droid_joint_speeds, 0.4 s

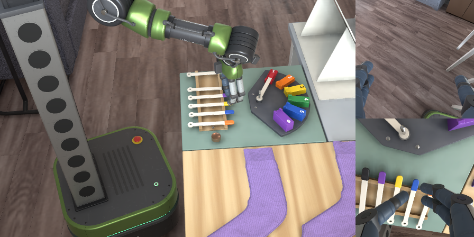R joints 34 -2 81 31 -101 55, 375 -361 858, 1 -4 -100, 1 -100 4, 18, tips 0 -18 146, 12 17 147, -12 17 147. L joints 75 -20 108 54 -110 17, 311 420 991, 69 13 -71, 18 -98 0, 126, tips 0 75 145, 12 -74 147, -12 -74 147. Torso joints 819. Base. Camera -58 -1256 1780, 20 67 -71, 93 -35 -7

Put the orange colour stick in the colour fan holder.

[0.43, -0.21, 0.10, 0.06, 0.17, 0.07, 0.86, 0.000, 0.000, 0.000, 0.000, 0.000, 0.000, 0.000, 0.000, 0.000, 0.00, 0.00, 0.00, 0.00, 0.00, 0.00, 0.00, 0.000, 0.000, 0.000, 0.000, 0.000, 0.000, 0.000, 0.000, 0.000, 0.000, 0.000, 0.000, 0.000]
